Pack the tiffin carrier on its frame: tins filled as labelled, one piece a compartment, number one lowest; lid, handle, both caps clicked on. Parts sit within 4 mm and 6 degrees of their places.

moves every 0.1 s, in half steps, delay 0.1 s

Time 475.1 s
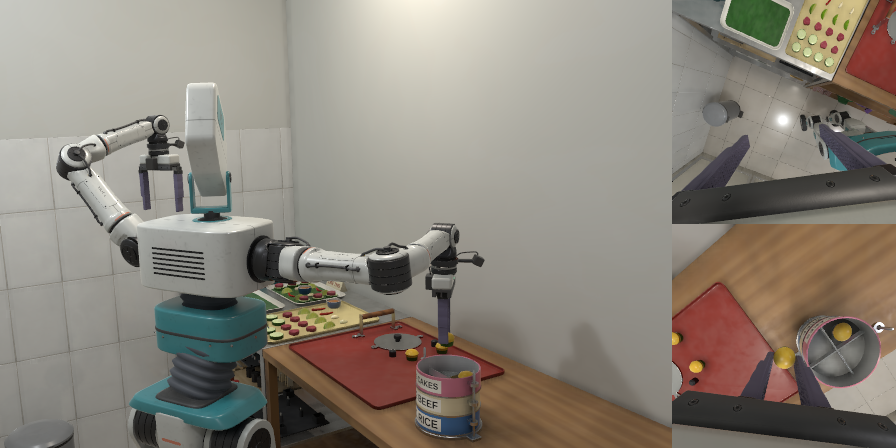C509 R563638642501600500474500403039e520577577 L361569767500600500587500451128e316525712

R454486412
R456502426e425498451
R464514444
R478520465
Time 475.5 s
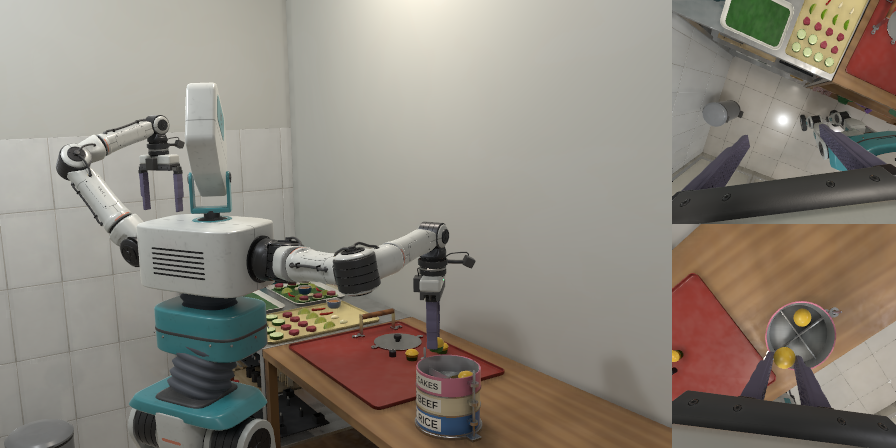C509 R554636625501600500474500403039e507575567 L361569767500600500587500451128e316525712

R490520485
R496514496
hold
hold
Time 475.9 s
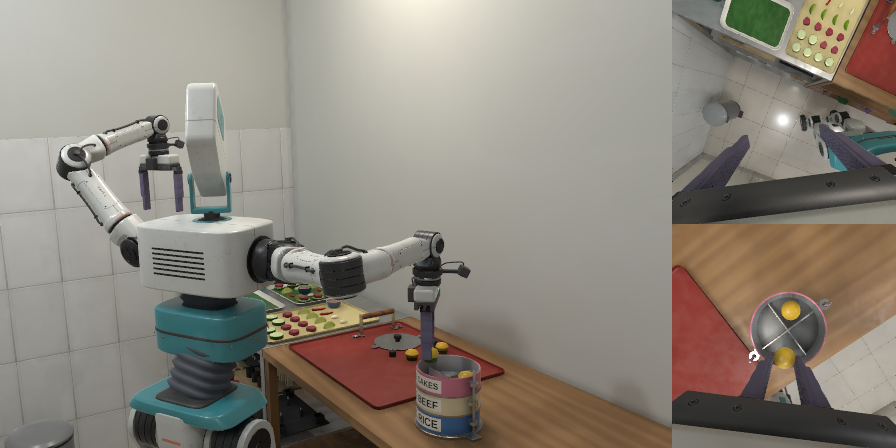C509 R551640620500600500474500403039e501575564 L361569767500600500587500451128e316525712

hold
hold
R500516498
R500534498
R500546500
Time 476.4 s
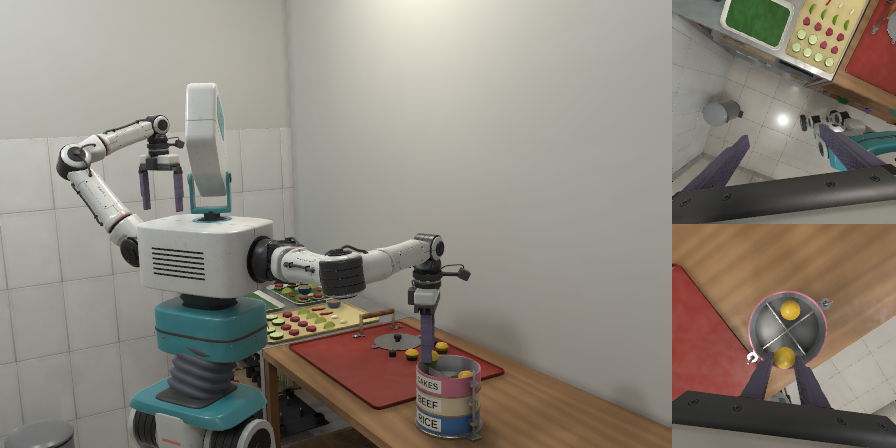C509 R551643620500600500474500403039e501575564 L361569767500600500587500451128e316525712

R500550500
R500542500e500508498
R500528500
R500514502
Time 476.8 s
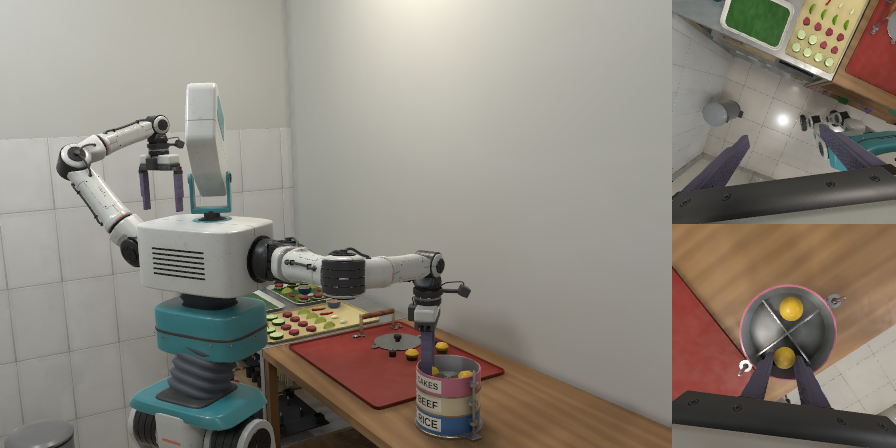C509 R551652620500600500474500403039e502576565 L361569767500600500587500451128e316525712

R500504500
hold
hold
R500500500500500500504
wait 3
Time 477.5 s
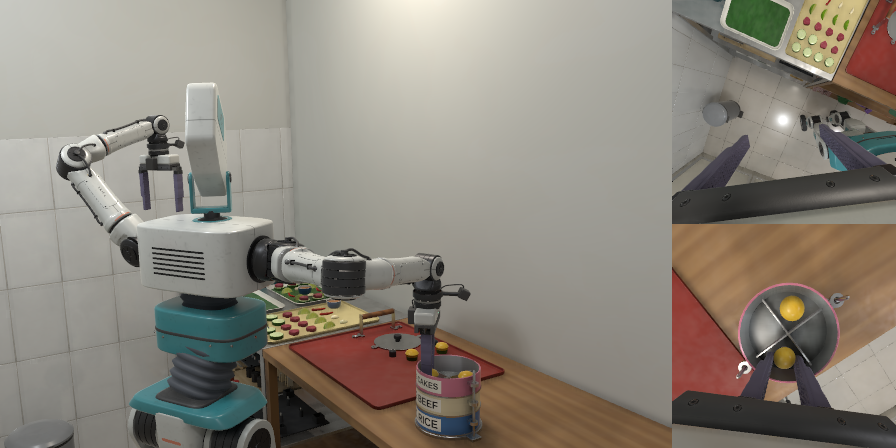C509 R551653620500600500475500403039e502576565 L361569767500600500587500451128e316525712

hold
hold
R502490498
R504470498
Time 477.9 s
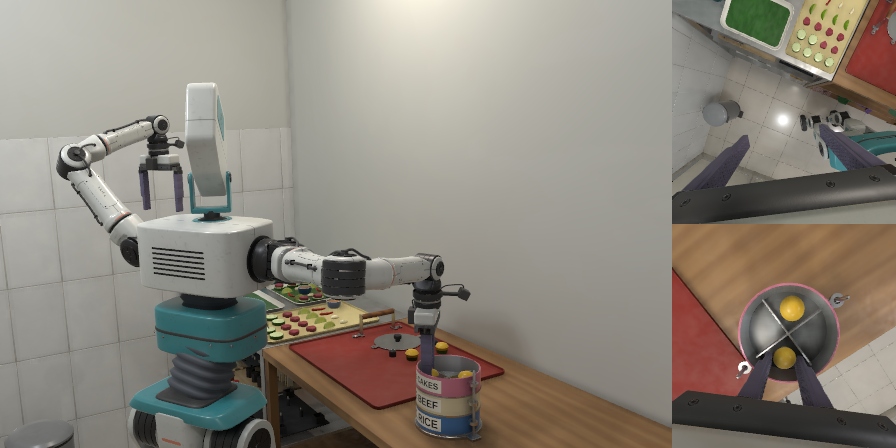C509 R551653620500600500475500403043e502576565 L361569767500600500587500451128e316525712

R506450499
R506438499
R507430509500498500500e513500508
R503428529500492502500e530502516
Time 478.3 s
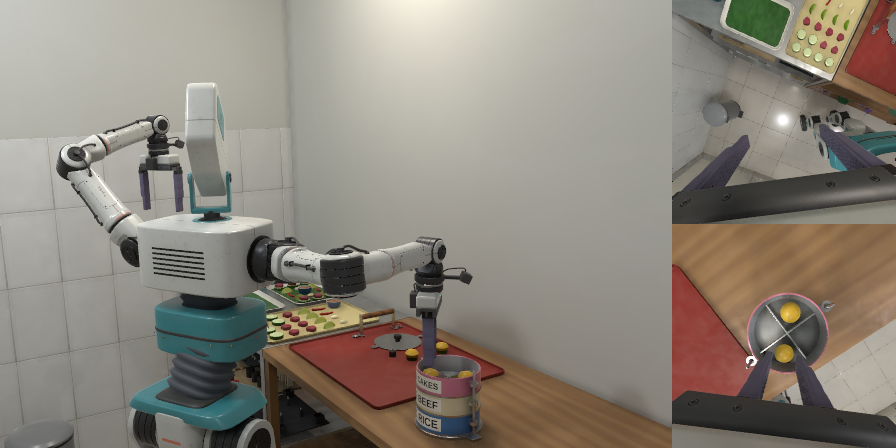C509 R553642620500600500475500403043e502575565 L361569767500600500587500451128e316525712

R499444558500484504500e553504528
R500472587500474504500
R500498601498468504500
R498514604497468506500
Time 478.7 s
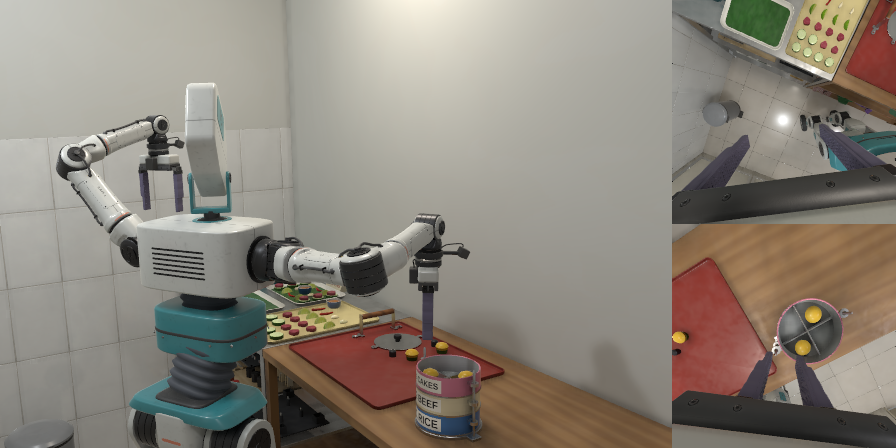C509 R553632635498600499490499401043e512576571 L361569767500600500587500451128e316525712

R498522602499468506500
R500528603500468504500
R500532601500468504500
R499534598502466504500
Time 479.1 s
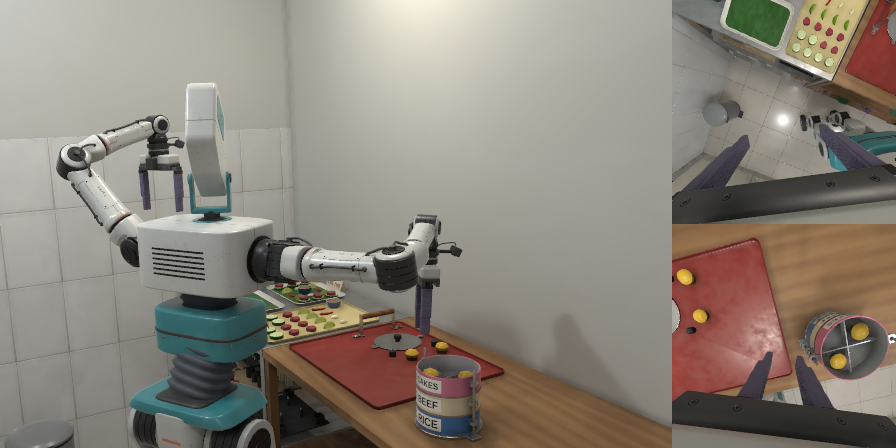C509 R552637657494600496514497401043e530579587 L361569767500600500587500451128e316525712

R499538597502466504500
R499540597500468504500
R501542597500468504500
R501544597500468504500
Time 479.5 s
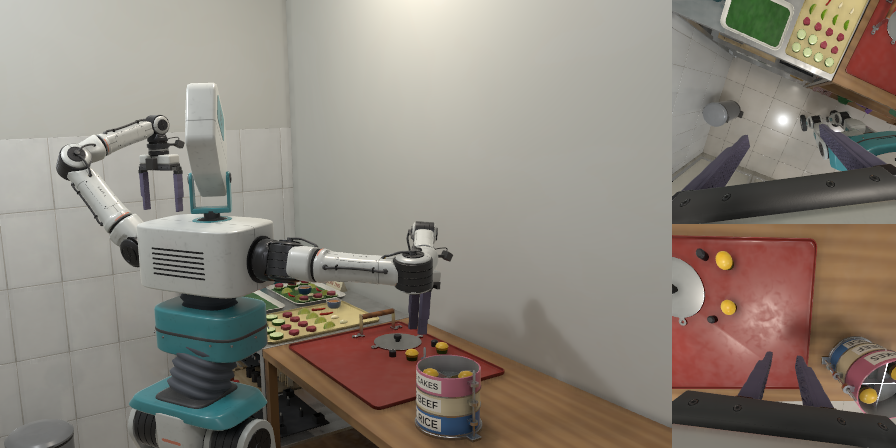C509 R552647682491599493542498409043e543588613 L361569767500600500587500451128e316525712

R499546595500468504500e519524599
R499546593500466502500
R502546591502468502500
R502548589502470504500
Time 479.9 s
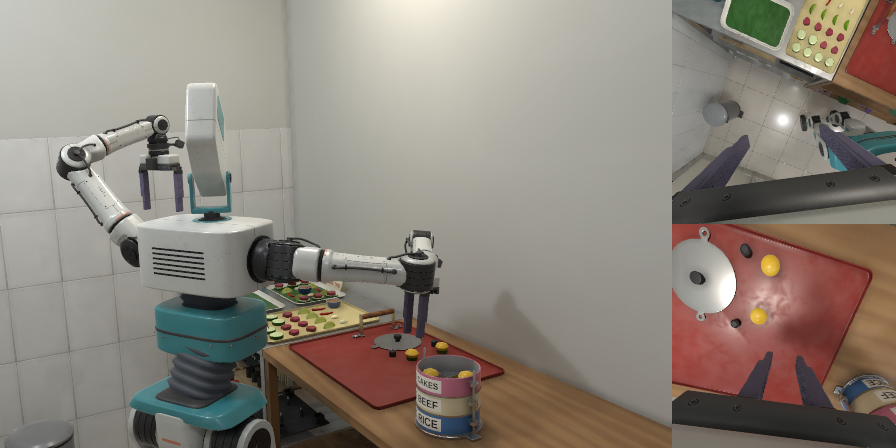C509 R552656700490599490561498421043e546592630 L361569767500600500587500451128e316525712

R501546579502474502500
R501542564500482500500
R503532547500490500500
R503522530
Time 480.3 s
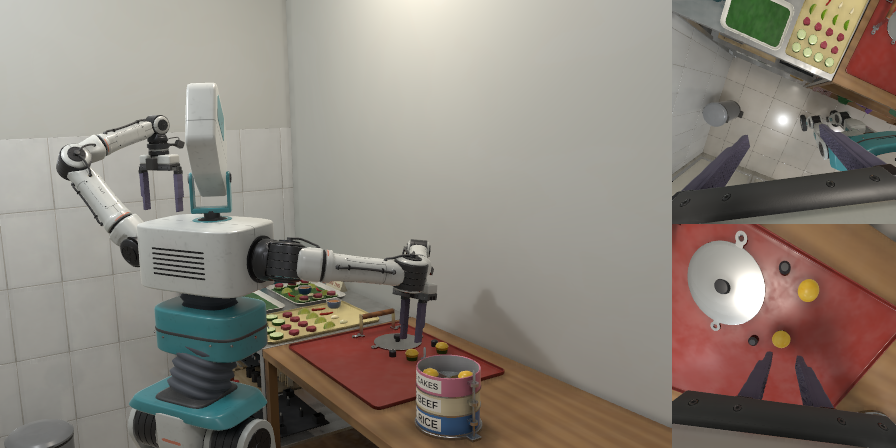C509 R552666717489599487574500432043e543598652 L361569767500600500587500451128e316525712

R502514514502498498500
R502506504
hold
R500500500
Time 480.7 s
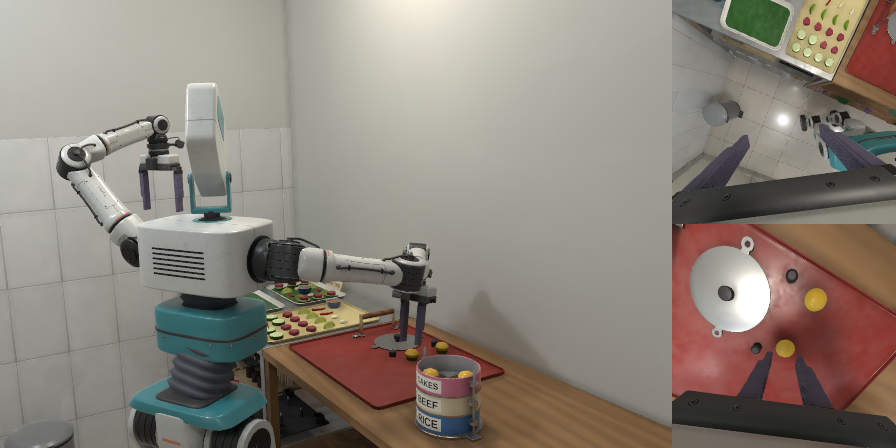C509 R552668719490599488574500433043e542599654 L361569767500600500587500451128e316525712

hold
hold
R500512500500500500505
R502526500
R502538500
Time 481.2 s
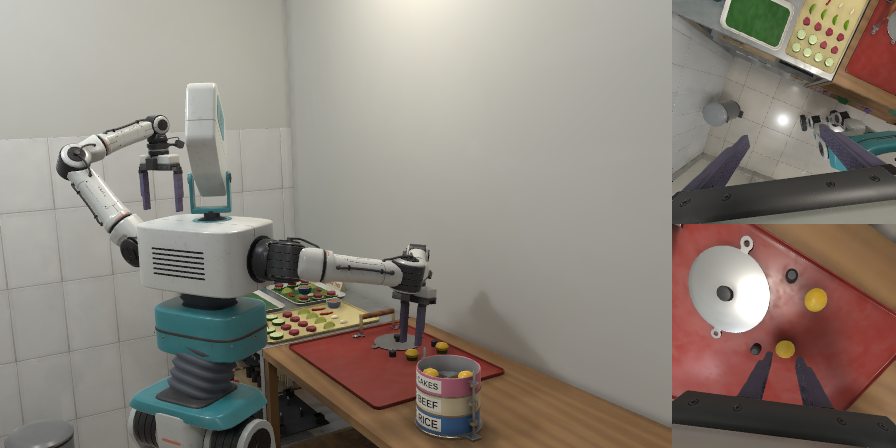C509 R552671719490599488574500433043e542600654 L361569767500600500587500451128e316525712

R500540500
R500532500
R500522500
hold
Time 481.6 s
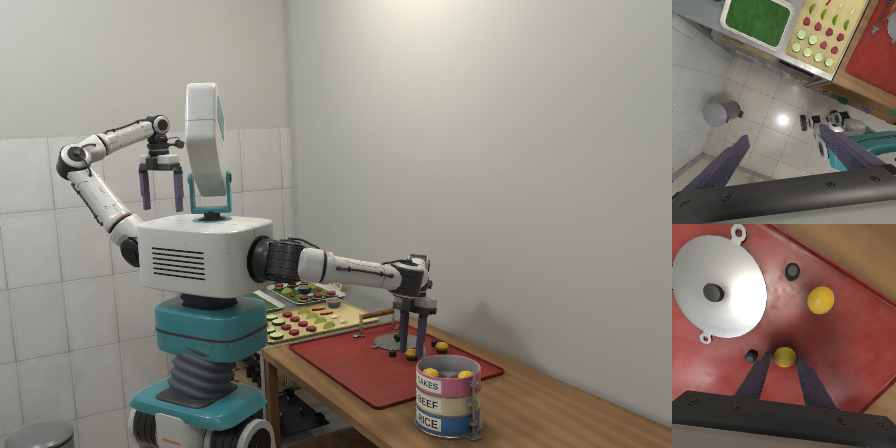C509 R552677718490599488574500433048e542602654 L361569767500600500587500451128e316525712

R500502500
hold
hold
R500500500500500500491
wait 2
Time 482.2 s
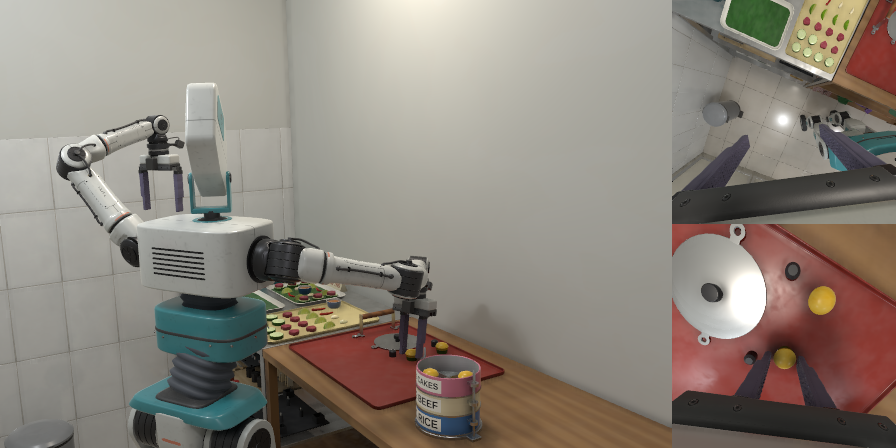C509 R552678719490599488574500433048e541603654 L361569767500600500587500451128e316525712

hold
hold
hold
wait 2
R500480498
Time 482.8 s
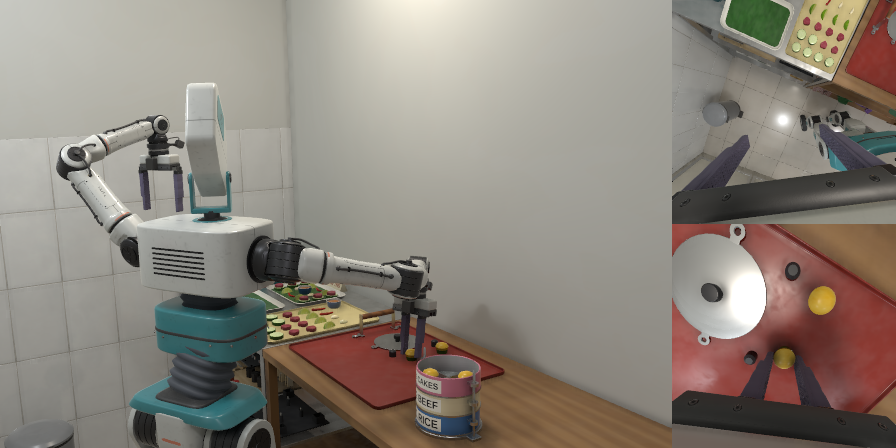C509 R552678719490599488574500433039e541603654 L361569767500600500587500451128e316525712

R503458492
R508444467500498500500
R511440437500494502500
R513442419500490502500
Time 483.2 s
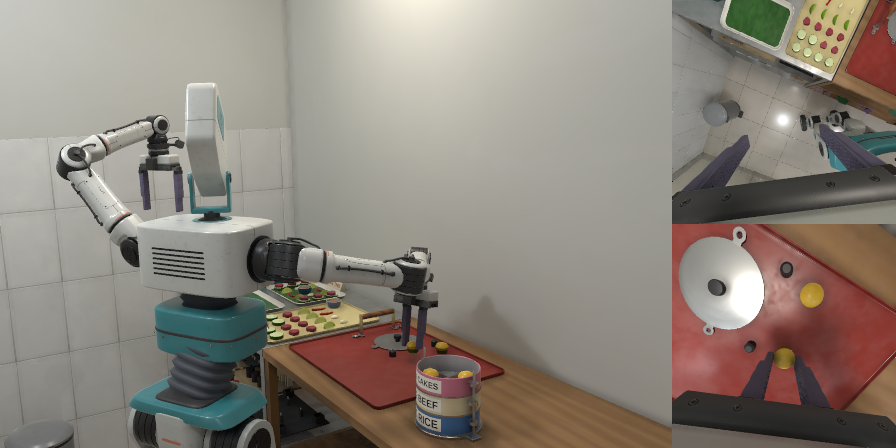C509 R553669714490599488575500434039e543599650 L361569767500600500587500451128e316525712

R514446411500488500500
R513450407500488500500
R513454405498488502500
R513456405498488502500
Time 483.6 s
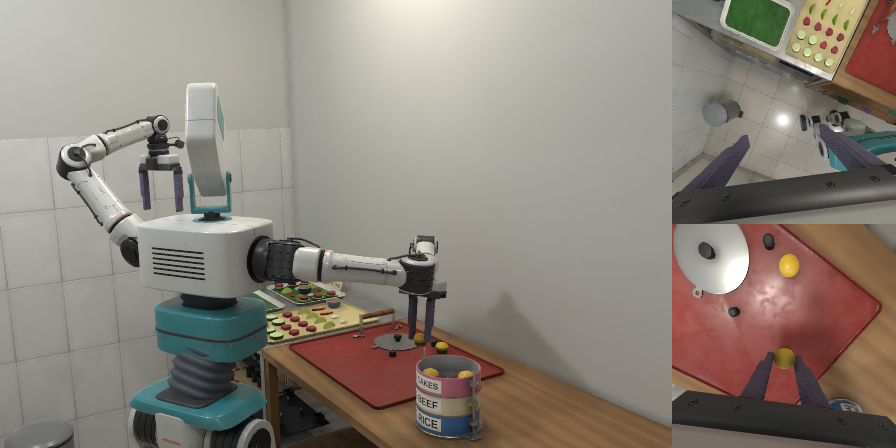C509 R557656691491599488581500442039e546592627 L361569767500600500587500451128e316525712

R513458405500488502500
R509460402500488502500
R507462402498488502500
R508464400498488502500
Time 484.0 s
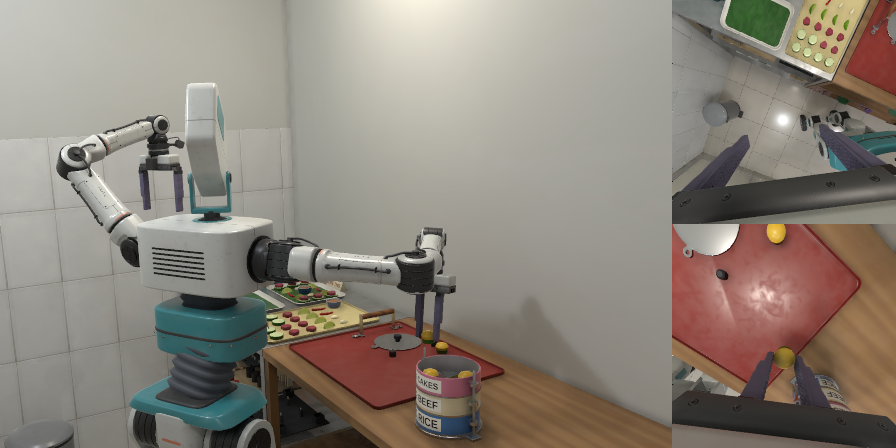C509 R559647670492599487587500450039e542586607 L361569767500600500587500451128e316525712

R508466400498488502500
R506466400500488500500
R504468400500488500500
R502472400498486500500e450480432
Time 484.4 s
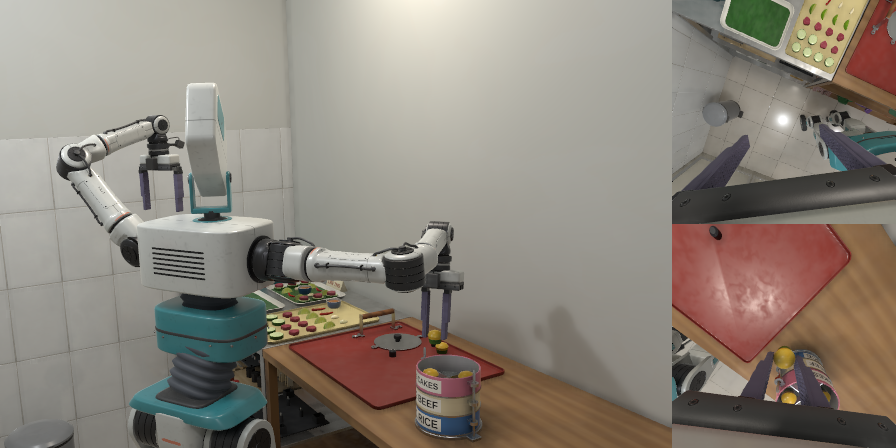C509 R560640650494599487590500457039e535581594 L361569767500600500587500451128e316525712

R502474400498486502500e445490433
R502478398500488502500e439476439
R498484395500488502500e432454444
R496490397498488500500e429450452
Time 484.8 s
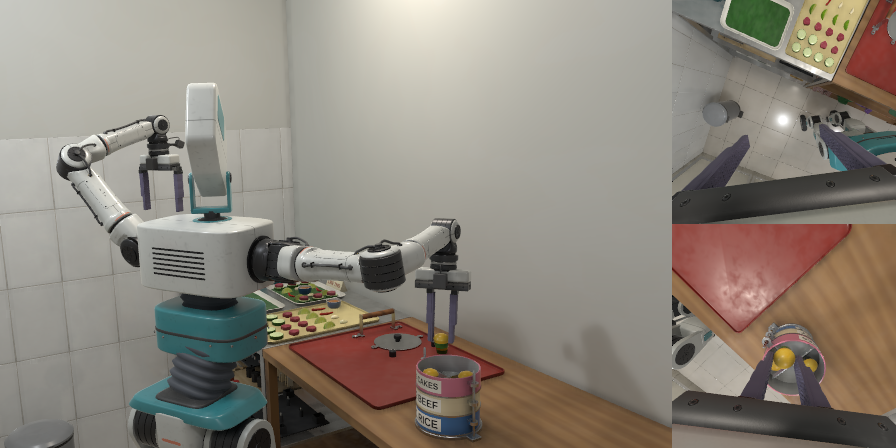C509 R561635628494599486594501467039e522576579 L361569767500600500587500451128e316525712

R497496405500490500500
R497512421500492500500
R499524439
R498526466498498500500
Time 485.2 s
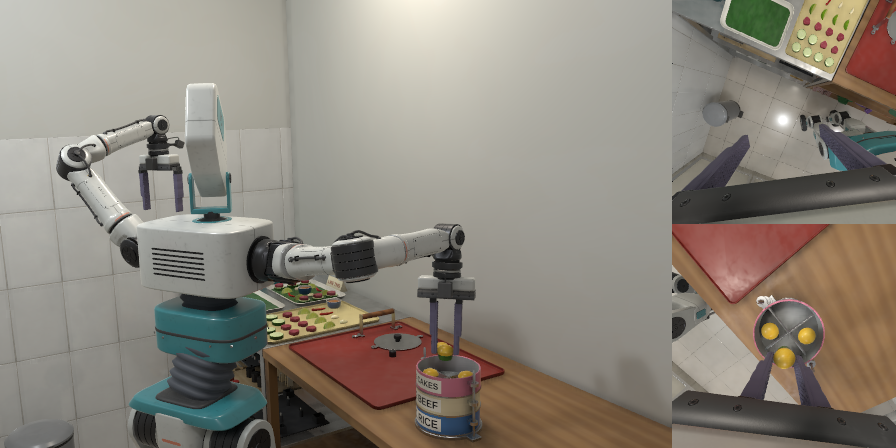C509 R560637607496599486596500473039e506568568 L361569767500600500587500451128e316526712

R500522486
R500514498
hold
R500500500
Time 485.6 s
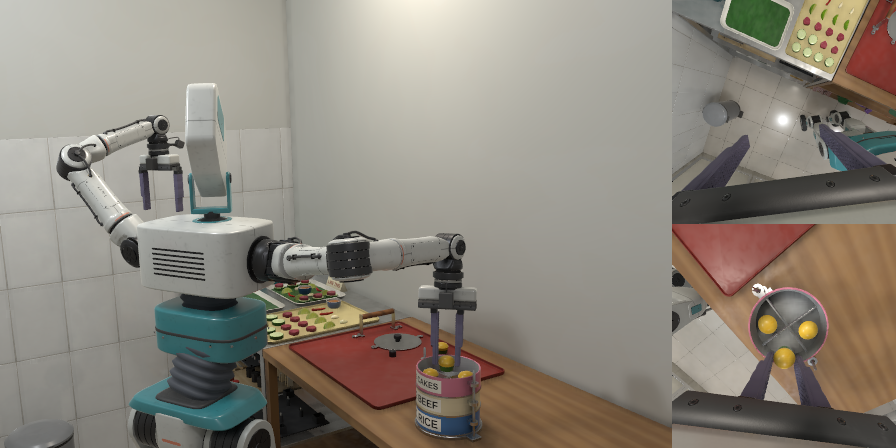C509 R560640605496599485597500474039e505568568 L361569767500600500587500451128e316526712

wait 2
R500516500
R500536500
R500548502
R500550502e506510501
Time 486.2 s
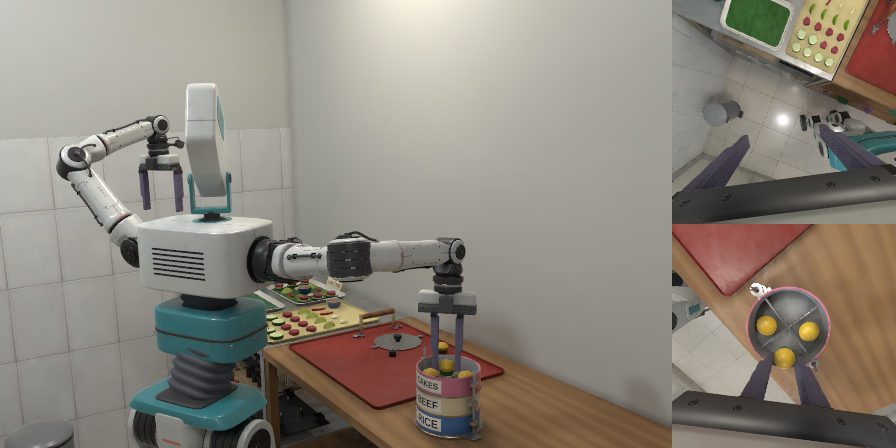C509 R560644605496599485597500474039e506568568 L361569767500600500587500451128e316526712

R500540500e506512501
R500528500
R500514500
hold
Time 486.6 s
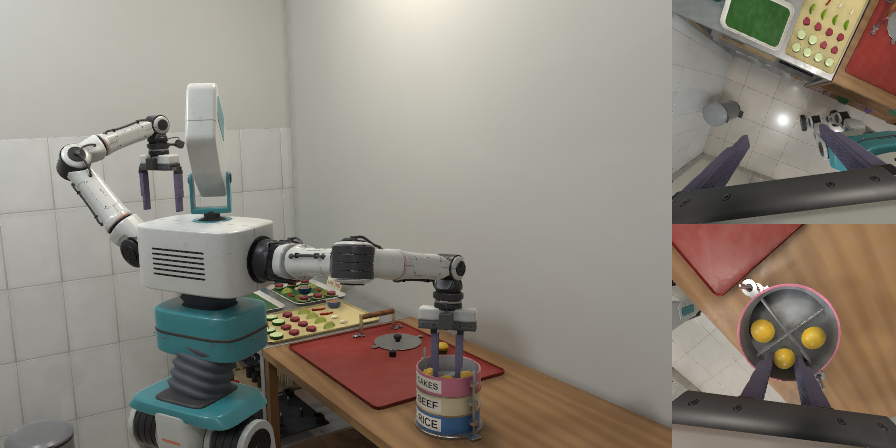C509 R560653605496599485597500474039e507570568 L361569767500600500587500451128e316525712

hold
R500500500500500500504
hold
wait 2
R500498500
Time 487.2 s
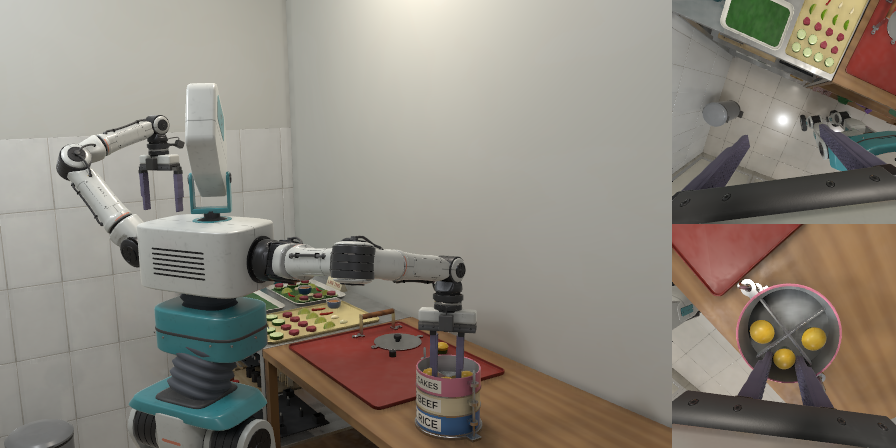C509 R560653605496599485597500474043e507570568 L361569767500600500587500451128e316525712

R500480502
R502456504
R503438508
R504430515
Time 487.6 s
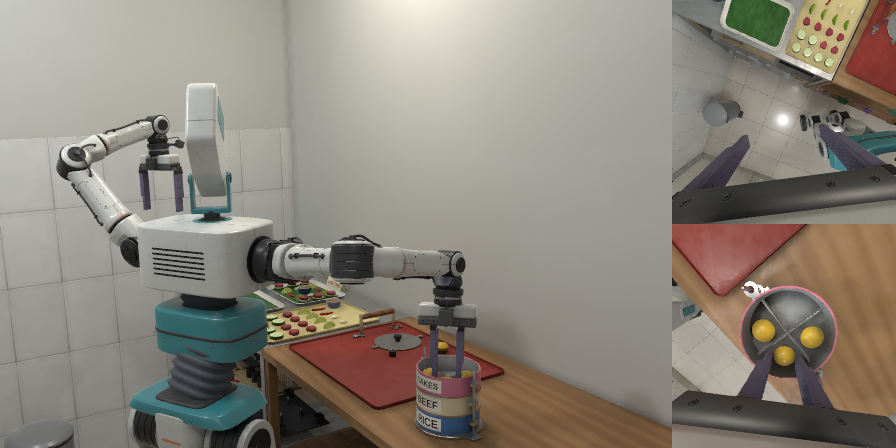C509 R560647606496599485597500474043e506569568 L361569767500600500587500451128e316525712

R510442539502500500500e523502513
R518460571502502498500e549514528
R525484596504506498500e564520540
R526504608506510499500e569522548
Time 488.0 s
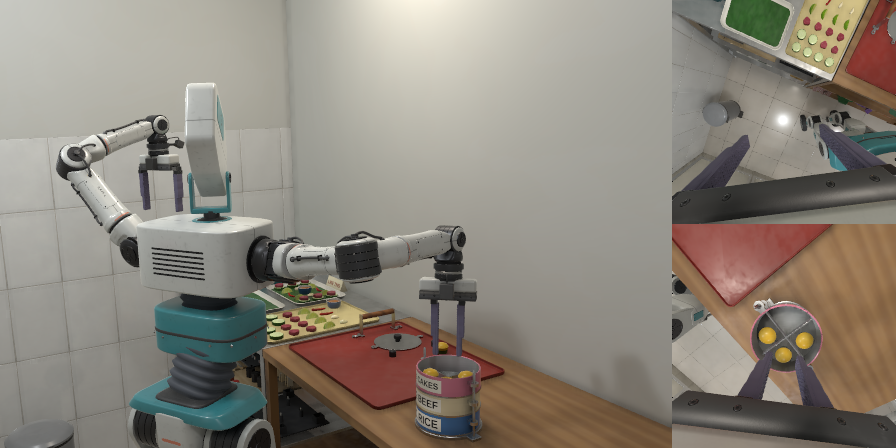C509 R562636615497599486596500473043e511569571 L361569767500600500587500451128e316525712

R525514612508510497500e568528554
R524518609509510495500
R522522609509510495500
R521524611509510495500
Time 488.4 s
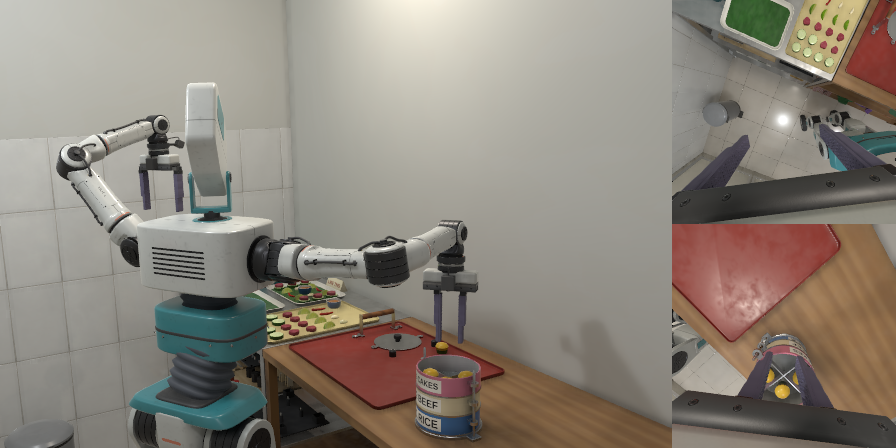C509 R568638639497600492594500466043e526575583 L361569767500600500587500451128e316525712

R519526611507510495500
R520528609507510495500
R518530609509508495500
R518530609509508495500
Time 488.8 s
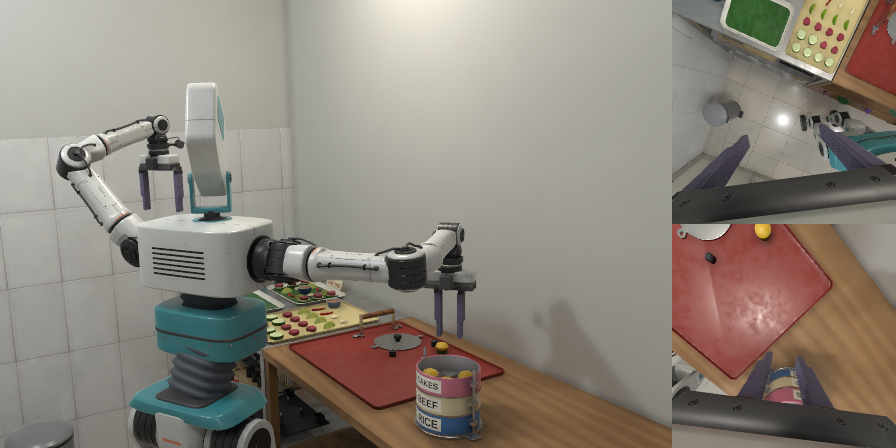C509 R572644663500600497591499459043e538582599 L361569767500600500587500451128e316525712

R516530609509510495500
R514530608509510495500
R514532608509510495500
R512534608509510495500
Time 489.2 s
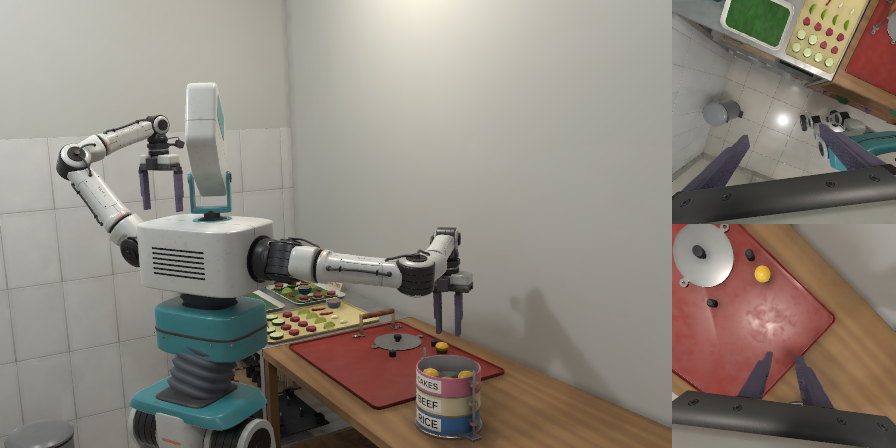C509 R575651690503600503587499451043e545592622 L361569767500600500587500451128e316525712

R510536608509510495500
R510536608509508493500e500520583
R510536606509508493500e496514584
R508534602509508495500
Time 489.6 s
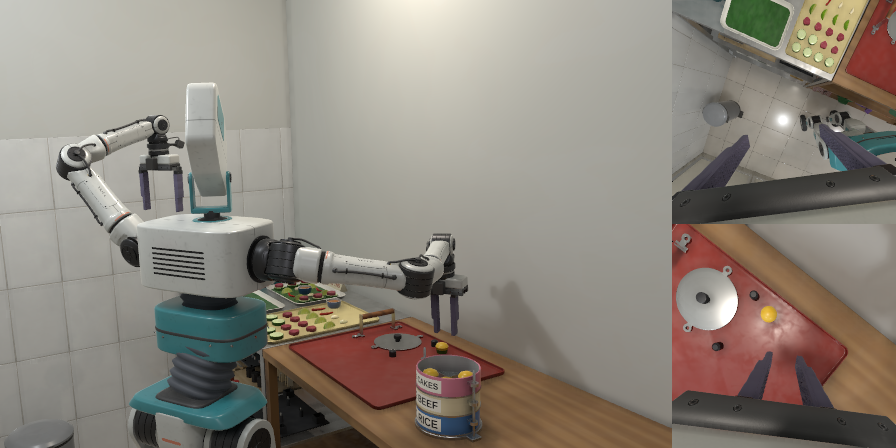C509 R577659714506599509584499445043e545597641 L361569767500600500587500451128e316525712

R506534587506508497500
R506530569504504496500
R505522547504502496500
R503516527
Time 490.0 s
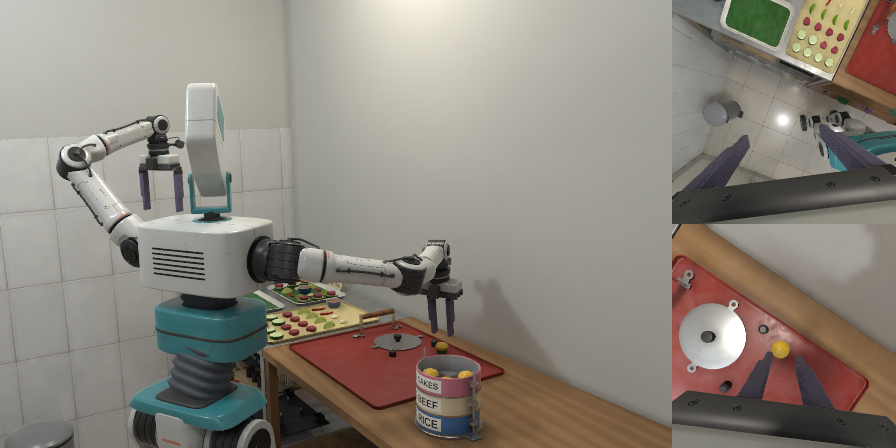C509 R578666730508599511581500442043e542600654 L361569767500600500587500451128e316525712

R501510510
hold
R500500500
hold
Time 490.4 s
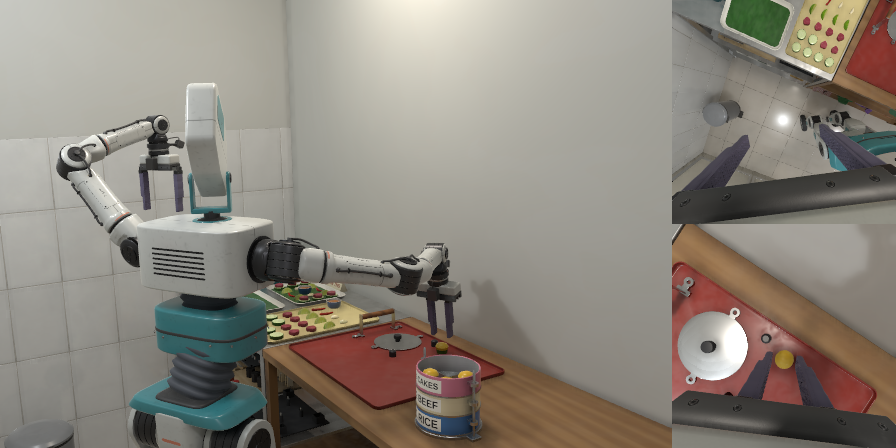C509 R578668734509599513581500441043e541601657 L361569767500600500587500451128e316525712

hold
R502512498500500500505
R502526496
R502536498
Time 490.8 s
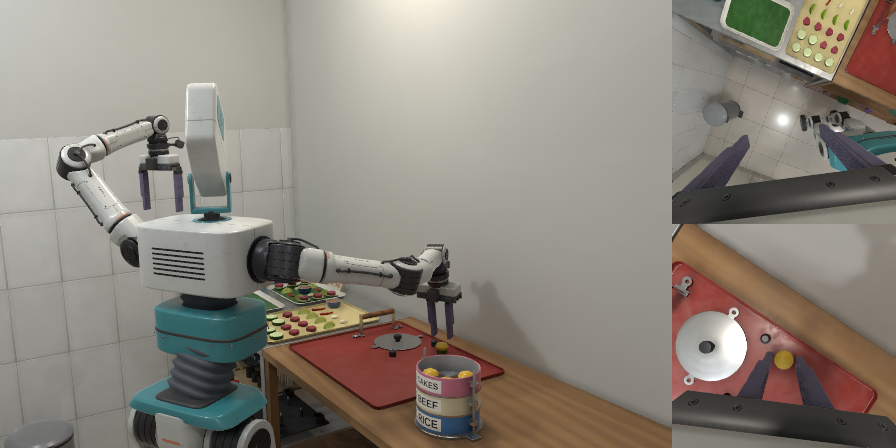C509 R579670734509599513581500441043e541601657 L361569767500600500587500451128e316525712

R500540500
R500532500
R500522498
R500510500
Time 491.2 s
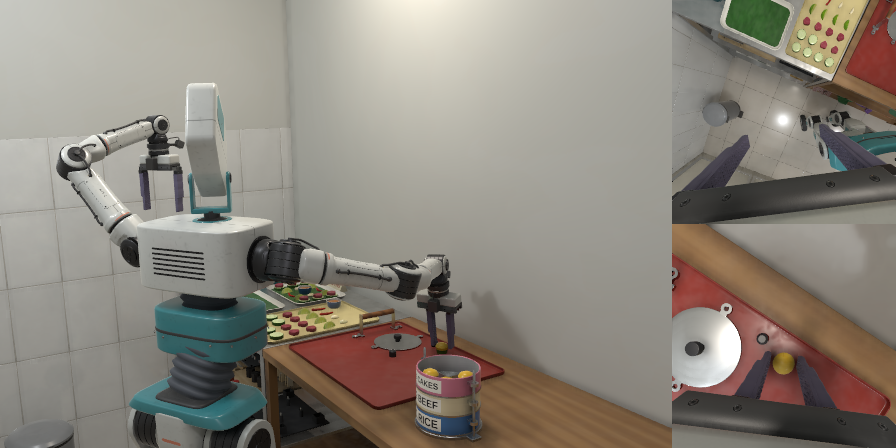C509 R579677733509599513581500441048e540604658 L361569767500600500587500451128e316525712

R500504500
hold
hold
R500498500500500500491
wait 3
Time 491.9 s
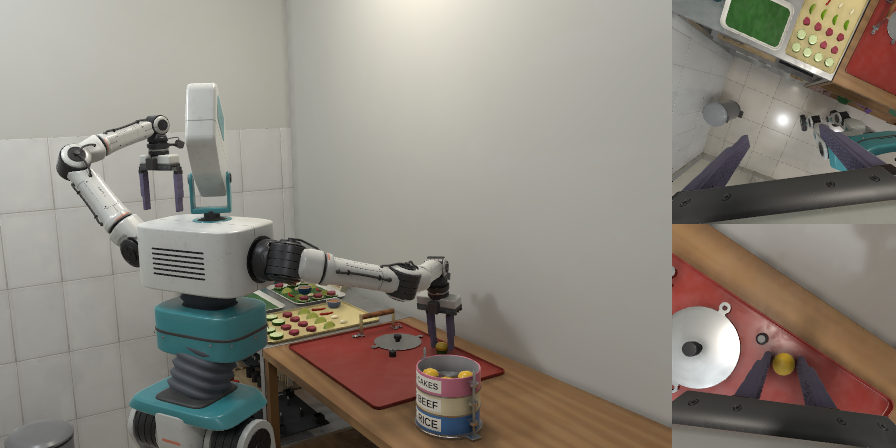C509 R579678733509599513581500441048e540604658 L361569767500600500587500451128e316525712

hold
hold
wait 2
R500480496
R499460488
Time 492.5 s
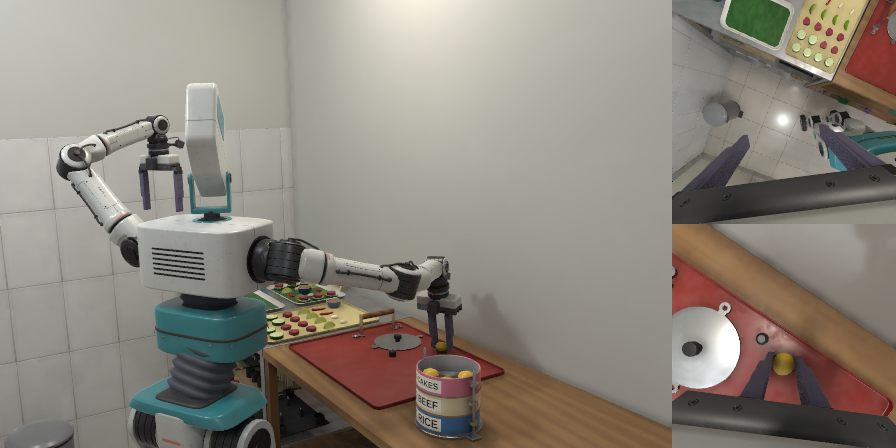C509 R579678733509599513581500441039e540604658 L361569767500600500587500451128e316525712

R496446461500496500500
R490442432500494502500
R488444414500492502500
R489450408500490500500
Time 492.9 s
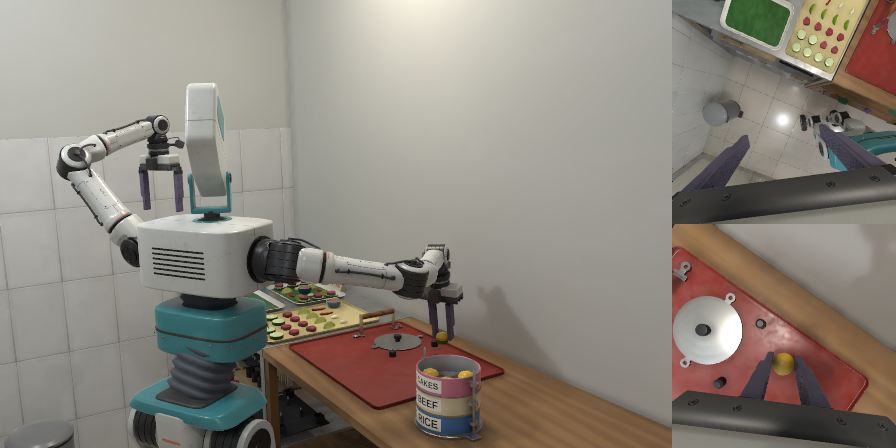C509 R578666723509599513583500444039e544600647 L361569767500600500587500451128e316525712

R487454406500488502500
R487456404500488502500
R487460402498490502500
R487462400498490502500
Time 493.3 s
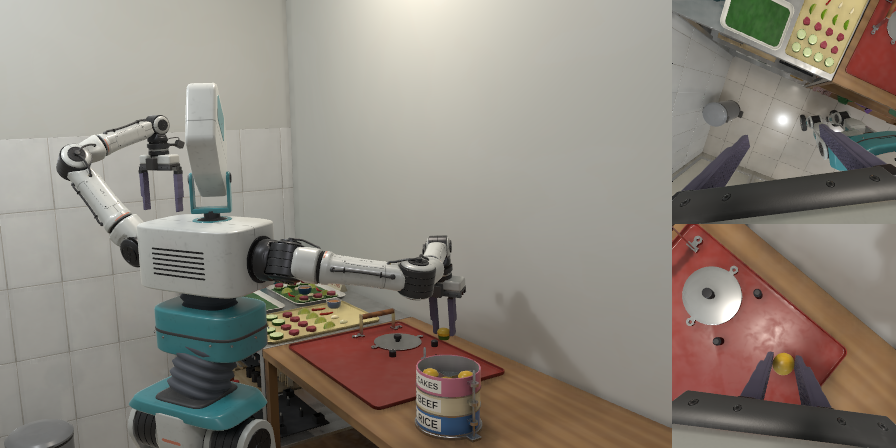C509 R575655702509599514587500451039e545594624 L361569767500600500587500451128e316525712

R487462400500490502500
R487464400500488502500
R485466400498488502500
R487468400498490502500
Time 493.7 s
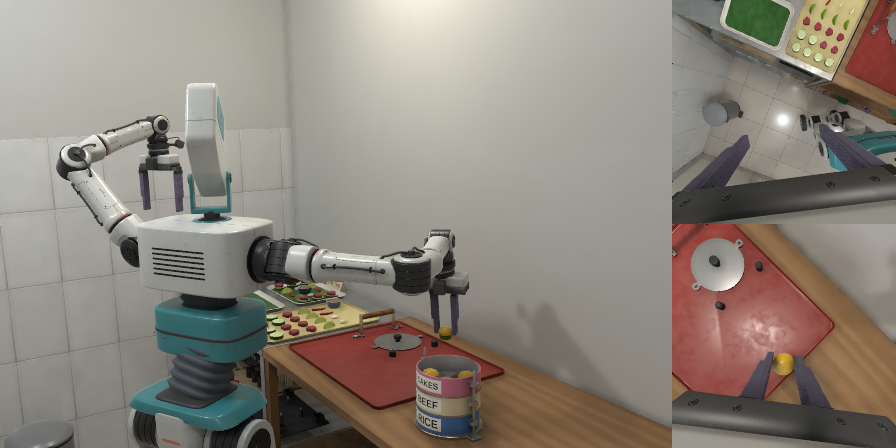C509 R572647680507599515591499458039e540585604 L361569767500600500587500451128e316525712

R487470400500490502500
R487470400500490502500
R488472398500488502500e439468433
R486476398500488502500
